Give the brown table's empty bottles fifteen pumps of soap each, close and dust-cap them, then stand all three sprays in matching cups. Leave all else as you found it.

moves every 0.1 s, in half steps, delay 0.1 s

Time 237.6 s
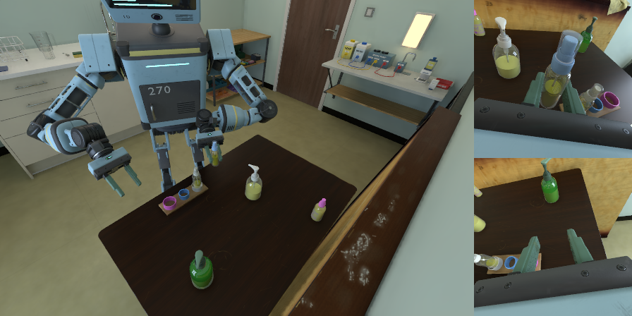C541 R429634366565557450440500420047e328624427 L489642415534535413407500463030e540634492

L450420452500490500500e396548449
L441446449500488500500e380546454
L431478449497486500500e365546467
L423514455497484500500e359548489
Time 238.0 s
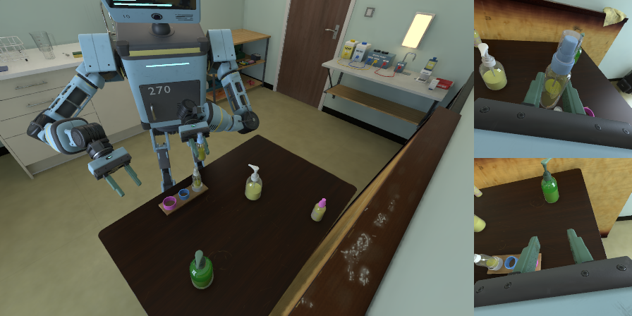C541 R429634366565558450440500420047e328624427 L476631404542535416411500455030e514644483

L422544465499484498500e364544510
L430570479499486498500e377542535
L443584492497488500500e407534545
L458590506497490500500e444522538
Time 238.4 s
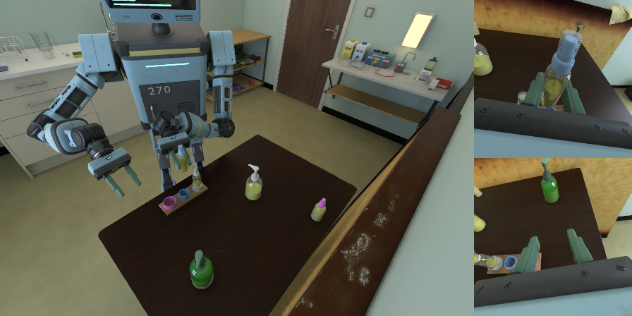C541 R429634366565558451440500420047e328624427 L461644399552535422417500445030e488653488

L471584511500492500500e472514526
L483562510500496500500e486508518
L490538507500498500500e491504511
L494518505
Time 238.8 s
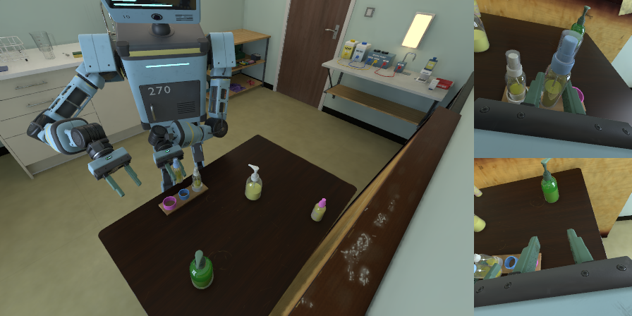C541 R429634366565557450440500420047e328624427 L457657401555534424419500441030e484655492

hold
L500500500
hold
hold
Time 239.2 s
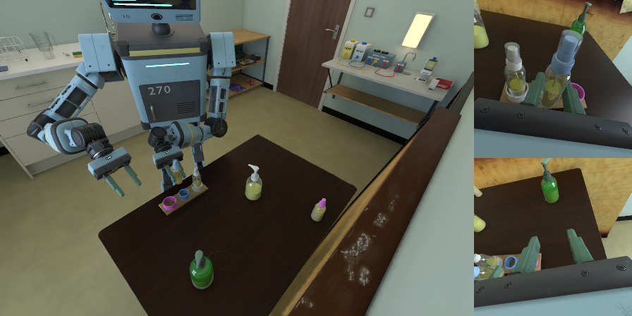C541 R429634366565557450440500420047e328624427 L456658401555534424419500441030e483655492

hold
hold
hold
hold
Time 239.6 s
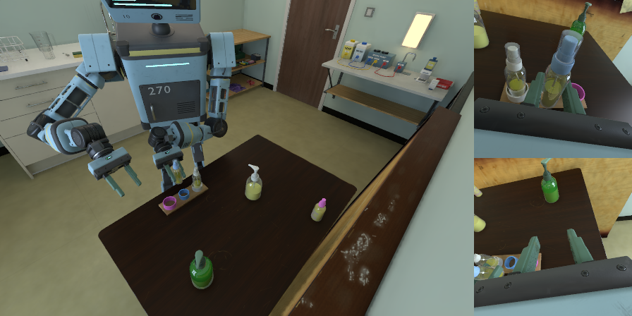C541 R429634366565557451440500420047e328624427 L456658401555534424419500441030e483655492

hold
L506502491
L513506481
L520510470498500501500
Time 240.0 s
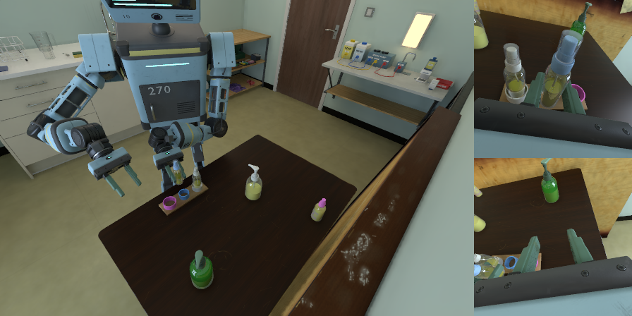C541 R429634366565557450440500420047e328624427 L458659399555534424419500441030e484654492

L526518464
L523530471e513494488
L514538482e510498493
L506538491e503502500
